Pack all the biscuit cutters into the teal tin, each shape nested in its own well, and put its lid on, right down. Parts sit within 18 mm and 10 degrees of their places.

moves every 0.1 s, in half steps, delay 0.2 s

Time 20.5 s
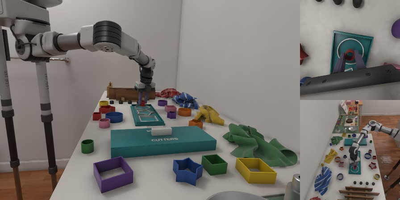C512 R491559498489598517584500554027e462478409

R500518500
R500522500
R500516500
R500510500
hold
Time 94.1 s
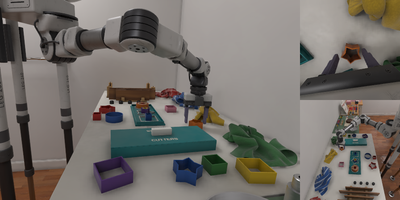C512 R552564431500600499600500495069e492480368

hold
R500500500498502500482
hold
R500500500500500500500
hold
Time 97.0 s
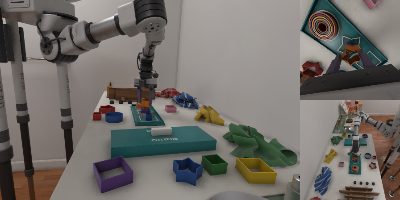C512 R495553472501600499590499457054e499464387

hold
R500504498
R500508498
R500518498
R502526500
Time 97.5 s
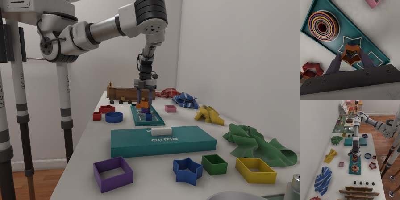C512 R495553473501600500590499457054e499465388

R500536500
R500538500
R500530500
R502518500
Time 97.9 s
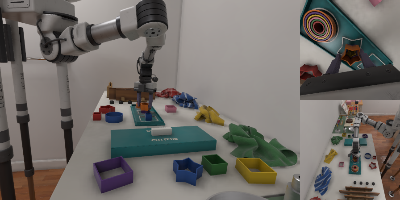C512 R495558472500600500590499457054e500468389

R500508500
hold
hold
R500500500502500500510
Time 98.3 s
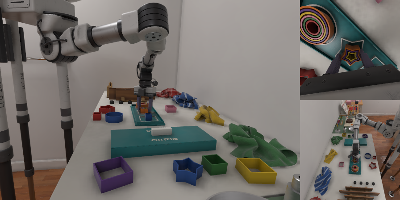C512 R495563472501600500590499457054e501470389

R500500500502500500509
hold
hold
hold
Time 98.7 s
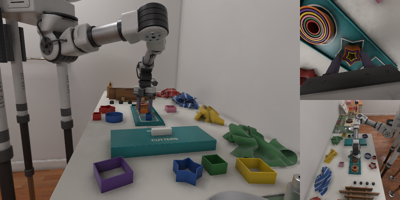C512 R495563472501600500590500457054e501470389

hold
R500490500
R500472500
R494450500498506500500
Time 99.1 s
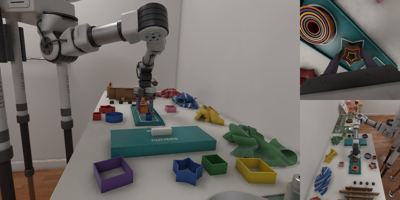C512 R495563472501600500590500457063e501470389

R482434501496514500500
R466434505494524502500
R452450506494530504500
R442468509494536506500
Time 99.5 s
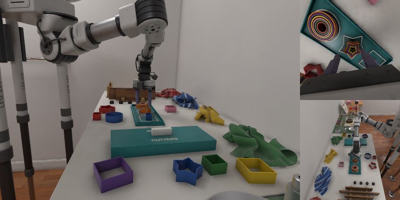C512 R493552473501600499587499451063e499465388

R438480507492538507500e506494522
R434488507492538507500e514524521
R433494509494536506500e514528523
R435498509494538506500e510514525
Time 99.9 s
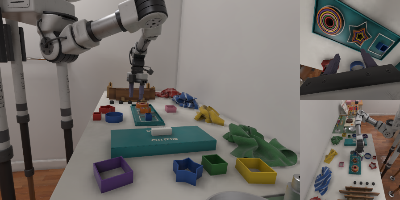C512 R483546474497600496574499433063e499460392

R435498509495538508500
R433500509495538508500
R433500511497536508500
R433502511497538508500
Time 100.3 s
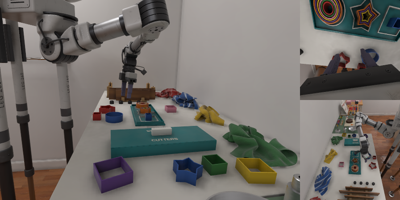C512 R468545476490599493552500414063e501463397

R435502511497538508500
R440504509497534508500
R454504508498526506500
R472504504500518504500
